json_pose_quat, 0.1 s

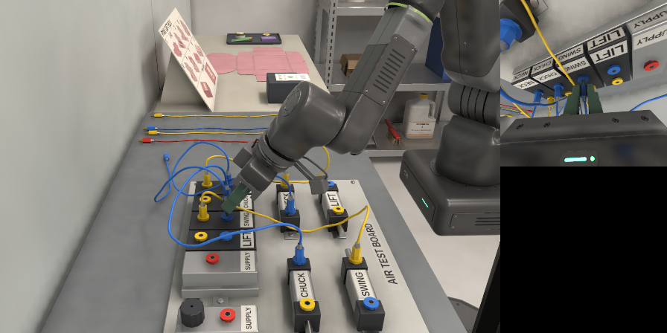R 586 211 92, 54 -21 -82, 36 93 0, 12. Base. Camera 571 898 524, -2 -88 -47, -100 2 0
{"arm": {"position": [0.586, 0.211, 0.092], "rotation": [0.296, 0.177, 0.937, -0.054], "gripper": 0.012}, "base": [0.000, 0.000, 0.000]}

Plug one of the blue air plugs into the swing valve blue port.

{"arm": {"position": [0.586, 0.210, 0.082], "gripper": 0.000}}
